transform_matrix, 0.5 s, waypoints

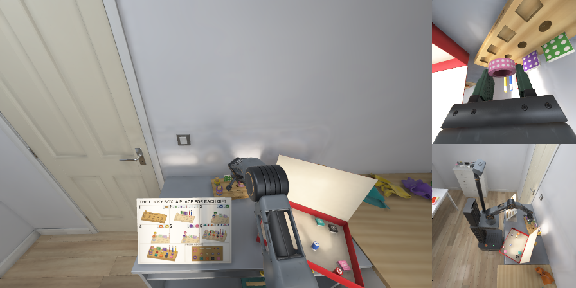R 661 9 146, 31 -29 -90, 58 82 -6, 43. Base. Camera 30 167 808, 85 1 -53, 1 -100 0
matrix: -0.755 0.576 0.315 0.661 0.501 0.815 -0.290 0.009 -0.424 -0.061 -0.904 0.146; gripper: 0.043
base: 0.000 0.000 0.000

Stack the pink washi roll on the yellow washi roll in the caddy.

matrix: -0.862 0.158 0.482 0.743 0.133 0.987 -0.084 0.143 -0.489 -0.008 -0.872 0.139; gripper: 0.038
